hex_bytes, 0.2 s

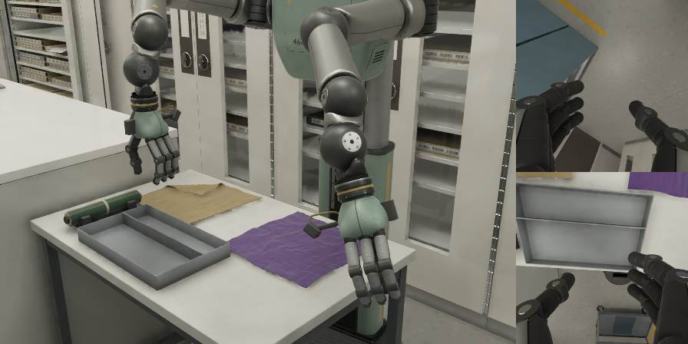R -254 435 1220, 0 100 0, 80 0 -59, 67, tips 0 -44 145, 23 40 146, 0 40 146, -23 40 146. L 185 480 775, 23 88 -42, 31 34 89, 57, tips 0 44 145, 23 -31 147, 0 -31 147, -23 -31 147. Base. Camera 662, -1 34 94, 100 2 0

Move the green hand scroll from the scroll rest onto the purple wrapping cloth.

80080080080080080076F8007F27F38008248008008248008008248007D07428EC8F274AA80A338007BC80380082B80180082B80180082B801800800800
